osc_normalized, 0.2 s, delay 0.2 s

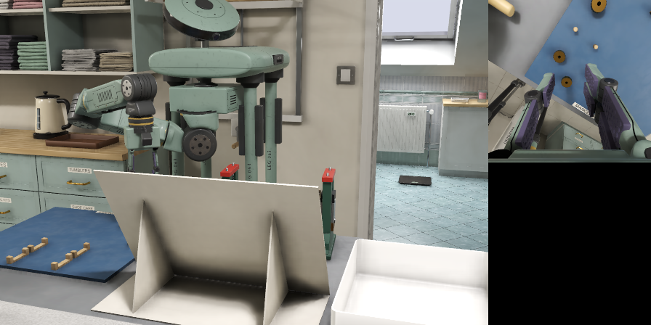R 610 20 998, 0 1 -100, 63 -78 -1, 40. Base. Camera 1814 730 1358, -92 -33 -22, -34 94 -1

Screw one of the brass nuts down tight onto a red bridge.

[0.005, -0.120, -0.189, -0.005, 0.015, 0.090, 0.34, 0.000, 0.000, 0.000]
